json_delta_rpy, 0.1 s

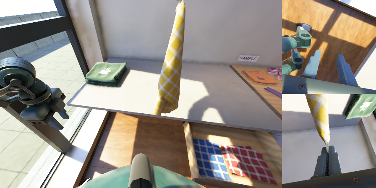R 508 -109 1352, 74 7 -67, -10 99 0, 2. L 346 292 999, 5 0 -100, 100 0 5, 34. Base. Head 0 41. Camera 112 0 1339, 75 0 -66, 0 -100 0

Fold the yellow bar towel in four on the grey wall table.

{"right": {"grip": 0.03}, "base": {"forward": 19.4, "left": 13.1, "turn_left": -1.8}}
